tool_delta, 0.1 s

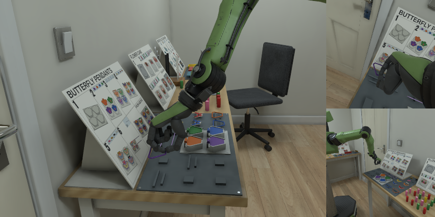R -14 340 633, -5 98 -19, -98 -2 19, 0, tips 18 38 106, 19 53 108, 7 44 63, -10 41 57. Base. Camera 421, -2 32 95, 100 6 0

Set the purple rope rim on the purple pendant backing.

R503499476502499501500t500506497i501494497m500501499r500501499 B500500500
